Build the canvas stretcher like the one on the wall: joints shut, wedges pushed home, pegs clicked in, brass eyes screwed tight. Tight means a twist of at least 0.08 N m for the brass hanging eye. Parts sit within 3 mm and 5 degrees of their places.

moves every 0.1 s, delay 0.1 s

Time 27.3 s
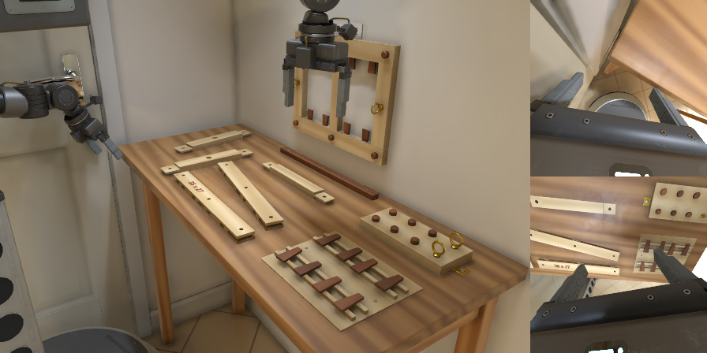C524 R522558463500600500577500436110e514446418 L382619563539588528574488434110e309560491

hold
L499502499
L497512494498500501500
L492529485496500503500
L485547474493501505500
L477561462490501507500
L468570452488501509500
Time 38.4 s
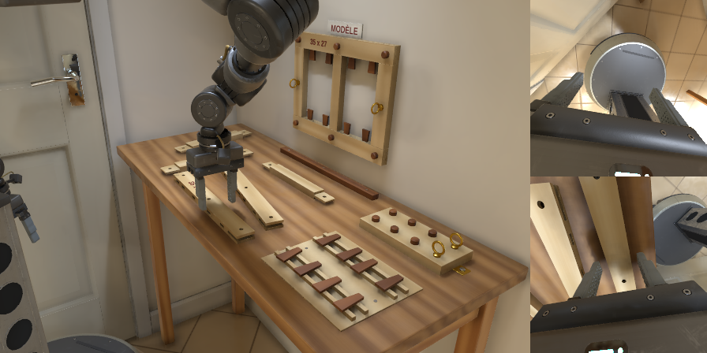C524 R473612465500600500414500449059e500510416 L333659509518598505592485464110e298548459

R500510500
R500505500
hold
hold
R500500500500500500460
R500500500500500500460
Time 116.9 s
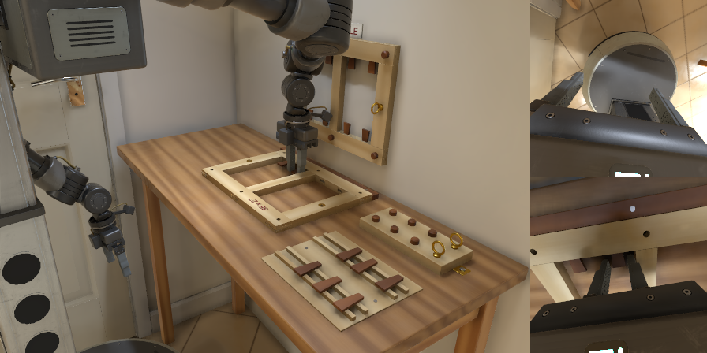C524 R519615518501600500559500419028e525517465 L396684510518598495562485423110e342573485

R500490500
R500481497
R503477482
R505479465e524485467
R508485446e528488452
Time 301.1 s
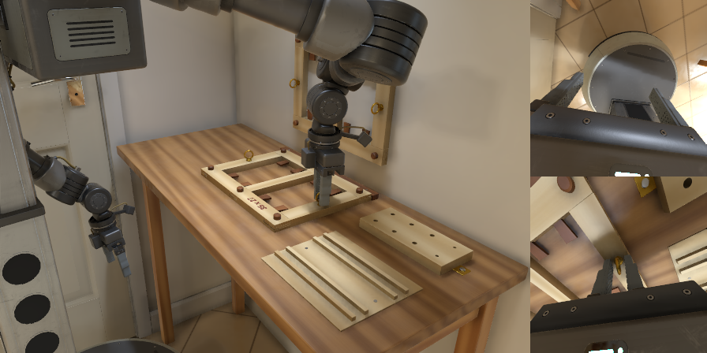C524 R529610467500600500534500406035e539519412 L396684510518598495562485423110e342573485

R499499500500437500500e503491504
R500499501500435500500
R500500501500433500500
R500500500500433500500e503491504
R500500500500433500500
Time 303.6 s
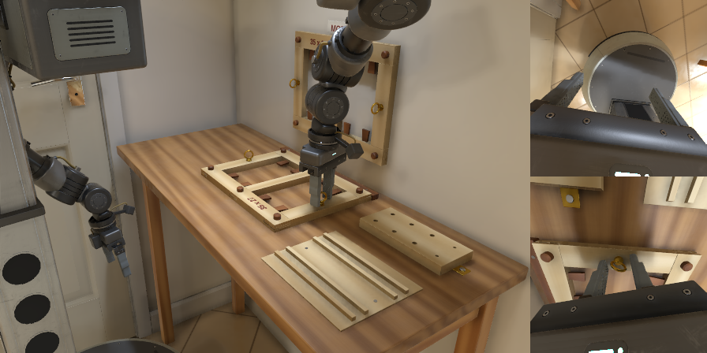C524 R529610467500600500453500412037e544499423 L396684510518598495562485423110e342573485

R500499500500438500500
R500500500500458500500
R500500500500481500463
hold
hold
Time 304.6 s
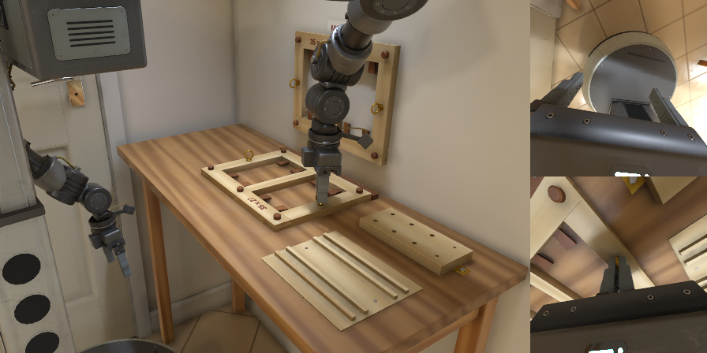C524 R529610467500600500510500400004e544497425 L396684510518598495562485423110e342573485

R499501500500545500500
R500501500500559500500e500508493
R500501500500562500500
R500501500500563500500
R500501500500563500500
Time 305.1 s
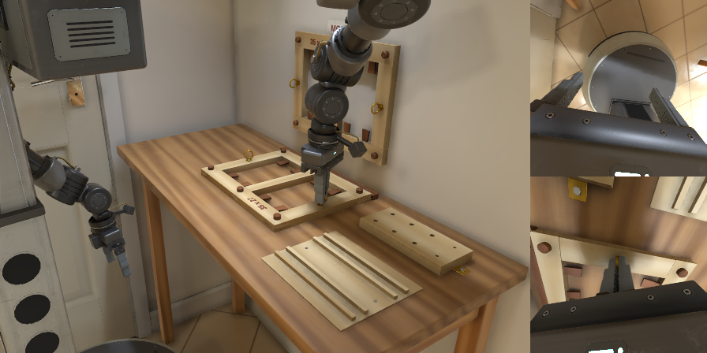C524 R529610467500600500429500429004e544501422 L396684510518598495562485423110e342573485

R500502500500563500500
R500502500500563500500e499509493
R501502500500563500500
R501502500500563500500
R501502500500563500500
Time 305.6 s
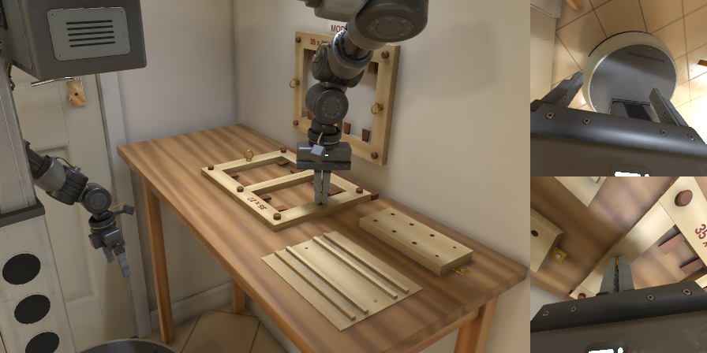C524 R529610467500600500403500525004e543505419 L396684510518598495562485423110e342573485

R500502500500563500500
R500502500500563500500e498509495
R500502500500563500500
R500502500500563500500
R501503500500563500500
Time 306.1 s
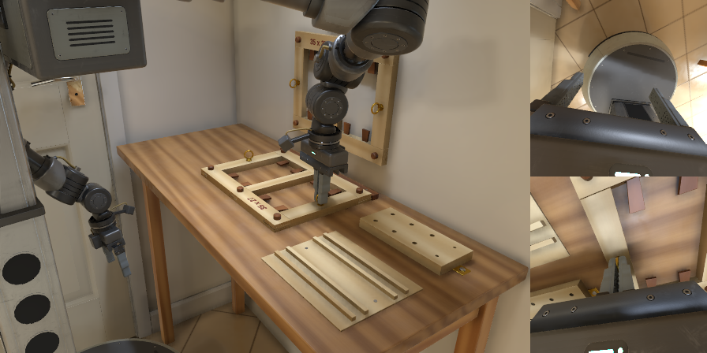C524 R529610467500600500473500596004e542510416 L396684510518598495562485423110e342573485

R501503500500563500500e498509496
R501503500500563500500
R501503499500563500500
R501503499500563500500
R500503499500564500500e498507497
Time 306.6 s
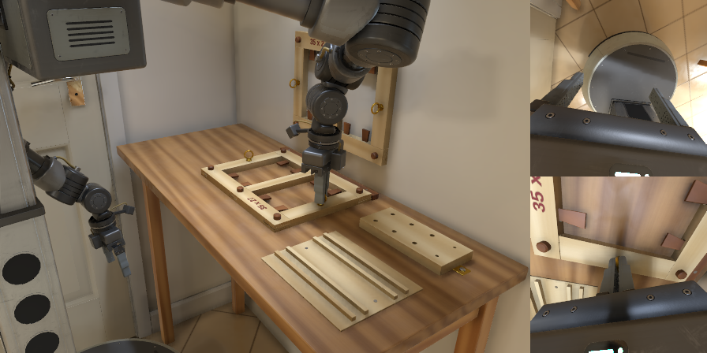C524 R529610467500600500569500572004e541514414 L396684510518598495562485423110e342573485

R500503499500564500500
R500503499500563500500
R500504499500562500500
R500504499500563500500
R500504499500563500500e498506498
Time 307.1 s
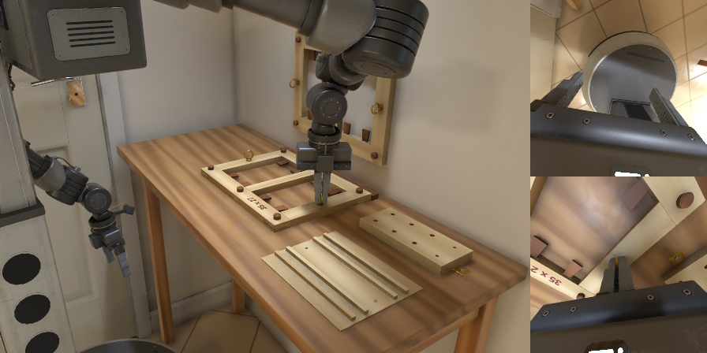C524 R529610467500600500597500477004e540518412 L396684510518598495562485423110e342573485

R500504499500563500500e500500500
R500504499500561500500
R500504499500549500500
R500504499500535500500
R500504499500525500500e499503499
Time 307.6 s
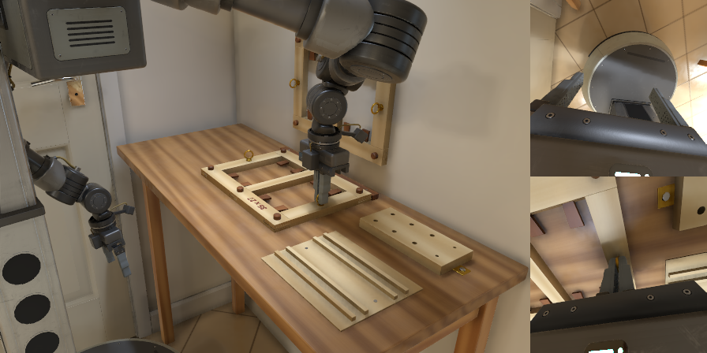C524 R529610467500600500545500410004e539519412 L396684510518598495562485423110e342573485

R500504499500522500500e500501499
R500504499500515500500
hold
hold
hold
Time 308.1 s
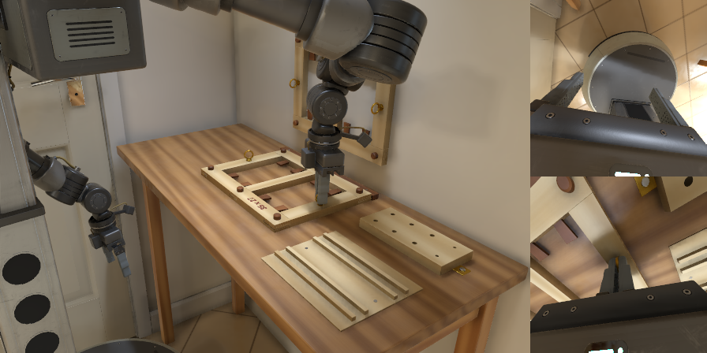C524 R529610467500600500525500403004e540519412 L396684510518598495562485423110e342573485

R500502499500500500519
R500501500500500500522
hold
hold
hold
R499498500500499500500
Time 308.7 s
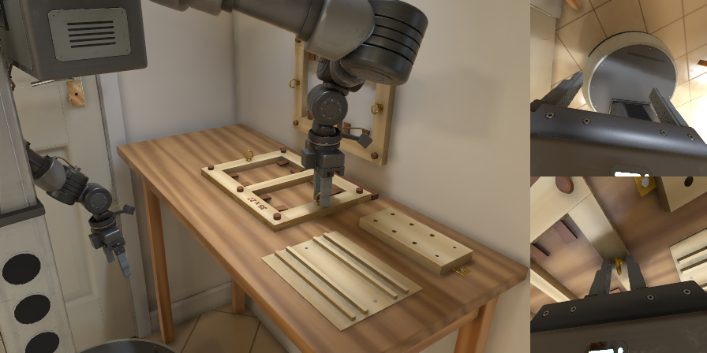C524 R529610467500600500525500403026e540519412 L396684510518598495562485423110e342573485

R499493500500495500500
R500487500500491500500
R500478500500484500500e506480502
R496473501500479500474e509470505
R484484504500477500500e506479512
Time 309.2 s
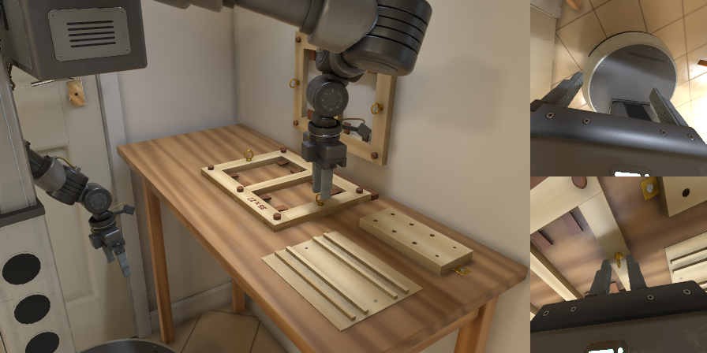C524 R529603467500600500542500409026e542512412 L396684510518598495562485423110e342573485

R471501508500480500500
R466514509500490500500
R470517508500500500500
R477515506500505500500
R485510504500505500500
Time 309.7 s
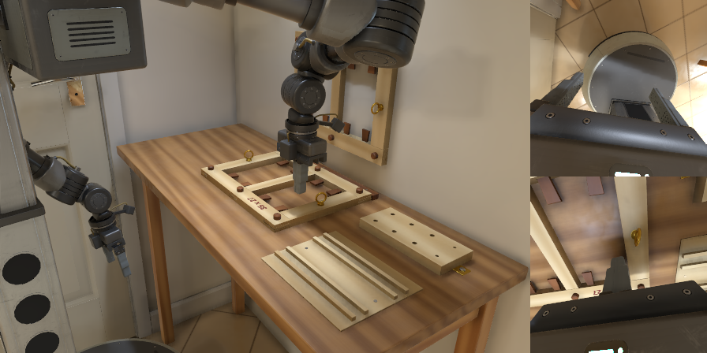C524 R515607471500600500555500416000e540516420 L396684510518598495562485423110e342573485

R493505502
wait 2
R500500500
hold
R499504500
R499510499
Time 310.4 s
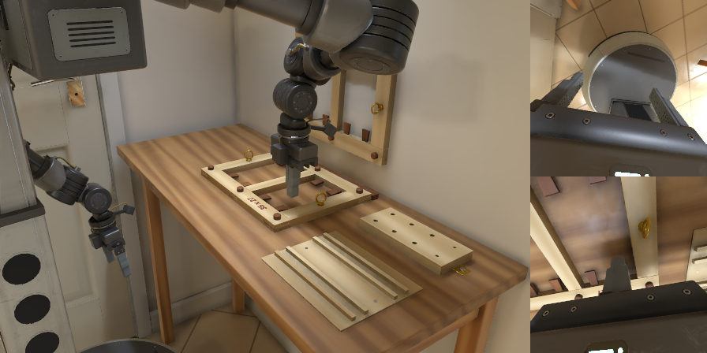C524 R514608471500600500553500415000e540517422 L396684510518598495562485423110e342573485

R498515499
R498517498
R497514498
R496509497
R495503497
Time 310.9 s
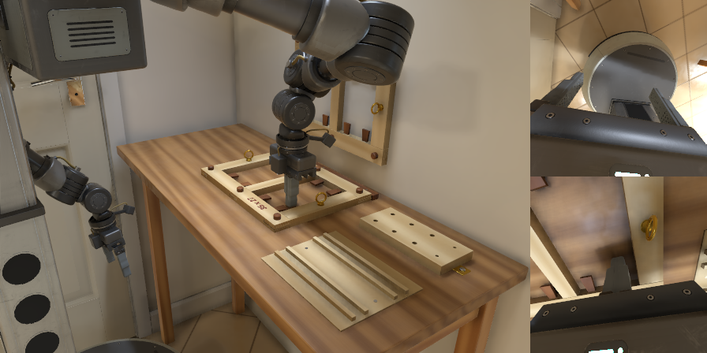C524 R513615470500600500553500415000e538522421 L396684510518598495562485423110e342573485

R494500497
R495500497
hold
R501500502
R505499507
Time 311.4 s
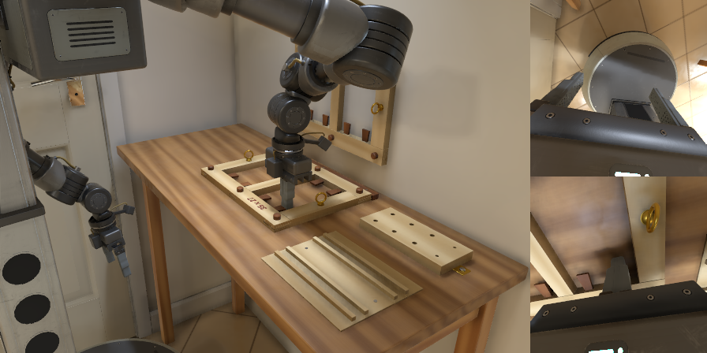C524 R511615469500600500553500415000e538522421 L396684510518598495562485423110e342573485

R502499514
R494500521e497500524
R485500527
R482500529
R484499525
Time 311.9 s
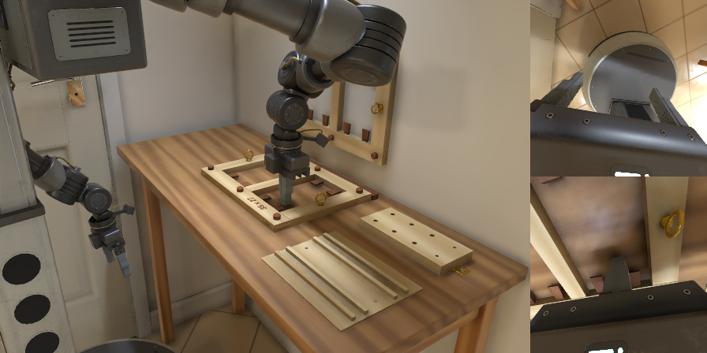C524 R508615478500600500553500415000e536523432 L396684510518598495562485423110e342573485

R488500518
R493500511
hold
hold
hold
